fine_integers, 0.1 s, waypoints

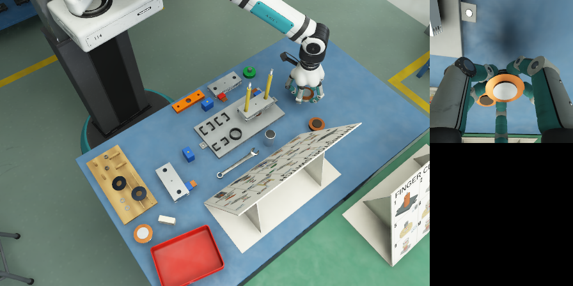R 699 392 74, 6 5 -100, 76 64 8, 48, tips 0 -21 145, 25 -8 145, 22 30 146, -22 30 146, -25 -9 146. Base. Camera 1035 -326 1025, -36 33 -87, 67 74 0
69922,39228,7365,13096,28159,1138,4808,0,-2143,14497,2457,-818,14548,2196,2977,14552,-2228,3041,14579,-2525,-862,14580,0,0,0

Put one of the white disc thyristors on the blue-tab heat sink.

68168,37729,18678,13050,28197,1087,3306,0,-841,13817,542,-164,13535,951,1367,13738,-1007,1428,13853,-457,-144,13475,-65,-17,-2
